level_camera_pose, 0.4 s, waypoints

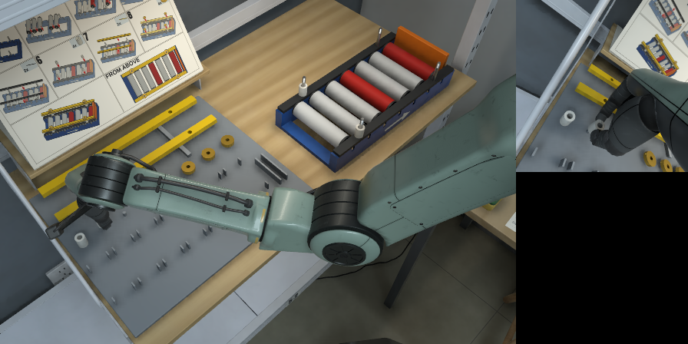R -309 801 506, -1 100 0, -59 0 81, 4, tips 19 39 148, 22 71 150, 8 53 82, -13 48 74. Base. Camera 855, -1 80 61, 100 1 0
R423700377499600500441500581004t500500500i500500500m500500500r500500500 B500500500

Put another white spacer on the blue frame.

R436692388499600500440500580000t502510497i502490497m500500495r500501496
